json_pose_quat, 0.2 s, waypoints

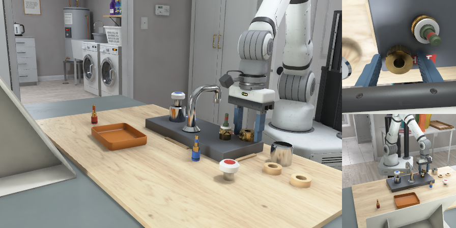R 392 312 858, -1 0 -100, 42 -91 0, 56. Camera 765 1055 1117, -21 -94 -26, -98 21 3
{"arm": {"position": [0.392, 0.312, 0.858], "rotation": [0.000, 0.976, 0.215, -0.004], "gripper": 0.056}}

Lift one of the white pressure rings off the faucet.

{"arm": {"position": [0.393, 0.312, 0.859]}}
